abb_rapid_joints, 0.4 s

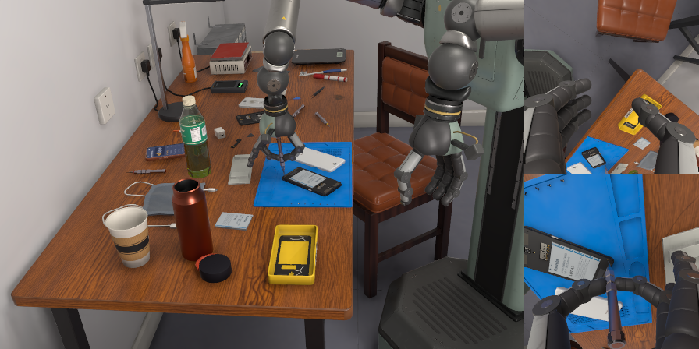R joints 114 32 -129 104 -65 15 -161, 512 -220 63, -6 -6 -100, 75 -66 0, 5, tips 0 -13 129, 23 81 144, 0 10 131, -23 81 144. L joints 139 55 -126 125 -76 15 -26, 472 291 216, 18 0 -98, 98 -2 18, 52, tips 0 36 145, 23 -34 146, 0 -34 146, -23 -34 146. Torso joints 629. Base. Camera 1056 971 770, -33 -80 -49, -90 42 -8
T_ROB_R: MoveAbsJ [113.8,31.6,-129.0,103.7,-65.0,15.4,-161.0], vmax, fine, tool0;
T_ROB_R: g_MoveTo 4.9;
T_ROB_R: Set_thumb [0.0,-12.9,129.1];
T_ROB_R: Set_index [23.0,81.0,144.3];
T_ROB_R: Set_middle [0.0,9.7,130.9];
T_ROB_R: Set_ring [-23.0,81.0,144.3];
T_ROB_L: MoveAbsJ [139.2,55.3,-126.1,125.3,-75.6,15.0,-25.7], vmax, fine, tool0;
T_ROB_L: g_MoveTo 52.5;
T_ROB_L: Set_thumb [0.0,35.9,145.2];
T_ROB_L: Set_index [23.0,-34.2,146.4];
T_ROB_L: Set_middle [0.0,-34.3,146.5];
T_ROB_L: Set_ring [-23.0,-34.5,146.2];
Set_torso [628.9];
Set_base [0.0,0.0,0.0];

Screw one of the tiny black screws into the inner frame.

T_ROB_R: g_MoveTo 0.0;
T_ROB_R: Set_thumb [0.0,8.3,113.0];
T_ROB_R: Set_index [23.0,81.5,143.9];
T_ROB_R: Set_middle [0.0,-23.2,97.9];
T_ROB_R: Set_ring [-23.0,81.5,143.9];
T_ROB_L: g_MoveTo 52.3;
T_ROB_L: Set_thumb [0.0,36.0,145.1];
T_ROB_L: Set_index [23.0,-34.3,146.3];
T_ROB_L: Set_middle [0.0,-34.0,146.6];
T_ROB_L: Set_ring [-23.0,-34.3,146.7];
Set_base [0.1,0.0,0.0];
